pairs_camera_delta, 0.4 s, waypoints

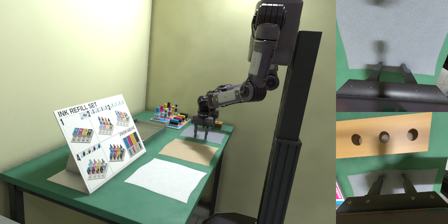R 265 99 1665, -9 97 24, 93 17 -33, 50. L 190 142 1474, -9 97 24, 93 17 -33, 51. Base. Camera 499, 9 -97 -25

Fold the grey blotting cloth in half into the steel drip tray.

R: position x=+0 y=+4 z=+1 rotation rx=+0.2 ry=+0.7 rz=+0.1 | L: position x=+0 y=+4 z=+1 rotation rx=+0.1 ry=+0.0 rz=+0.1 | base forward=+1 left=+0 turn_left=+0.0
